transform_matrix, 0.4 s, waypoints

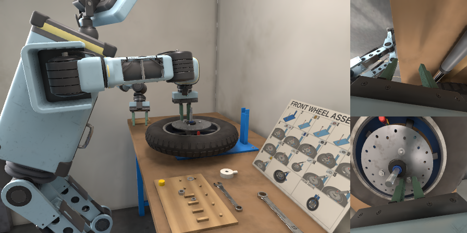R 496 97 155, 0 0 -100, -100 5 0, 20. L 317 359 70, -9 -40 -91, 98 -19 -1, 57. Base. Camera 158 -994 449, 25 94 -25, 97 -26 -2
right matrix: -0.051 -0.999 0.002 0.496 -0.999 0.051 -0.003 0.097 0.003 -0.002 -1.000 0.155; gripper: 0.020
left matrix: 0.173 0.981 -0.087 0.317 0.898 -0.194 -0.396 0.359 -0.405 -0.009 -0.914 0.070; gripper: 0.057
base: 0.000 0.000 0.000

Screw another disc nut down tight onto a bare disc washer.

right matrix: 0.445 -0.896 0.004 0.495 -0.896 -0.445 -0.001 0.097 0.003 -0.003 -1.000 0.149
left matrix: 0.173 0.981 -0.087 0.318 0.898 -0.194 -0.396 0.359 -0.405 -0.009 -0.914 0.070
